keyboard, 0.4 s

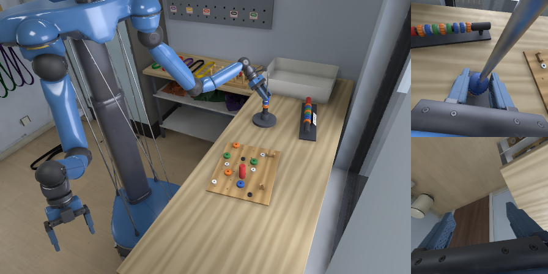R -458 762 473, 11 93 -36, 78 15 61, 94. L 298 826 1362, 55 70 -44, -62 0 -78, 37. Base. Camera 1003, -4 63 78, 100 6 0

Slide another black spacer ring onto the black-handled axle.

L> d1 f1 z11
